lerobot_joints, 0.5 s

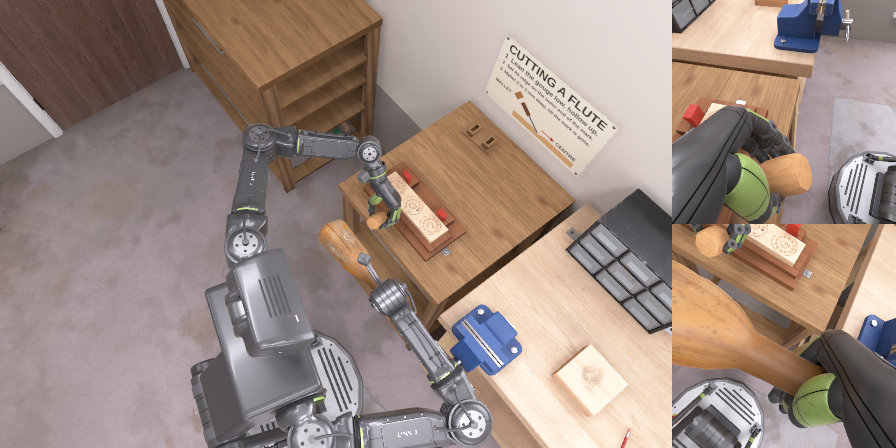R joints 85 18 -75 123 80 -94 94, 305 41 1049, -43 10 -90, 88 23 -40, 0, tips 13 52 118, 20 40 121, 5 35 118, -11 44 118, -27 47 108. L joints 81 70 -88 95 124 -66 -17, 417 267 986, -46 -28 -84, -69 71 14, 27, tips -9 -24 120, 22 -63 124, 5 -68 126, -12 -74 122, -27 -70 109. Torso joints 454. Base. Camera 107 -254 2278, 14 39 -91, 93 -37 -2
{"right_j1.pos": 85.3, "right_j2.pos": 18.2, "right_j3.pos": -74.6, "right_j4.pos": 122.9, "right_j5.pos": 80.0, "right_j6.pos": -94.2, "right_j7.pos": 93.5, "right_grip.pos": 0, "right_thumb_x.pos": 12.9, "right_thumb_y.pos": 51.7, "right_thumb_z.pos": 117.7, "right_index_x.pos": 20.1, "right_index_y.pos": 39.7, "right_index_z.pos": 120.9, "right_middle_x.pos": 5.3, "right_middle_y.pos": 35.0, "right_middle_z.pos": 117.5, "right_ring_x.pos": -10.8, "right_ring_y.pos": 43.9, "right_ring_z.pos": 118.2, "right_little_x.pos": -26.9, "right_little_y.pos": 46.8, "right_little_z.pos": 108.4, "left_j1.pos": 80.7, "left_j2.pos": 69.8, "left_j3.pos": -87.5, "left_j4.pos": 95.4, "left_j5.pos": 123.8, "left_j6.pos": -66.2, "left_j7.pos": -17.2, "left_grip.pos": 28, "left_thumb_x.pos": -9.0, "left_thumb_y.pos": -23.9, "left_thumb_z.pos": 119.8, "left_index_x.pos": 21.8, "left_index_y.pos": -63.2, "left_index_z.pos": 124.3, "left_middle_x.pos": 4.8, "left_middle_y.pos": -68.4, "left_middle_z.pos": 126.5, "left_ring_x.pos": -11.7, "left_ring_y.pos": -73.7, "left_ring_z.pos": 121.7, "left_little_x.pos": -27.3, "left_little_y.pos": -70.3, "left_little_z.pos": 109.1, "t1.pos": 453.6, "forward.pos": 0.0, "left.pos": 0.0, "turn_left.pos": 0.0}

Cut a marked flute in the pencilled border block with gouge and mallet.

{"right_j1.pos": 84.8, "right_j2.pos": 19.0, "right_j3.pos": -74.0, "right_j4.pos": 123.4, "right_j5.pos": 79.9, "right_j6.pos": -93.3, "right_j7.pos": 93.4, "right_grip.pos": 0, "right_thumb_x.pos": 17.8, "right_thumb_y.pos": 77.7, "right_thumb_z.pos": 102.6, "right_index_x.pos": 17.1, "right_index_y.pos": 18.5, "right_index_z.pos": 106.7, "right_middle_x.pos": 4.7, "right_middle_y.pos": 34.7, "right_middle_z.pos": 117.8, "right_ring_x.pos": -11.3, "right_ring_y.pos": 43.5, "right_ring_z.pos": 118.5, "right_little_x.pos": -26.4, "right_little_y.pos": 46.9, "right_little_z.pos": 108.4, "left_j1.pos": 80.9, "left_j2.pos": 70.0, "left_j3.pos": -87.5, "left_j4.pos": 95.7, "left_j5.pos": 123.7, "left_j6.pos": -66.2, "left_j7.pos": -17.0, "left_grip.pos": 10, "left_thumb_x.pos": 4.1, "left_thumb_y.pos": -63.5, "left_thumb_z.pos": 105.8, "left_index_x.pos": 20.3, "left_index_y.pos": -43.9, "left_index_z.pos": 116.4, "left_middle_x.pos": 4.6, "left_middle_y.pos": -53.2, "left_middle_z.pos": 119.8, "left_ring_x.pos": -11.9, "left_ring_y.pos": -69.9, "left_ring_z.pos": 120.6, "left_little_x.pos": -26.6, "left_little_y.pos": -67.8, "left_little_z.pos": 109.2, "t1.pos": 453.8, "forward.pos": -0.1, "left.pos": 0.0, "turn_left.pos": 0.0}
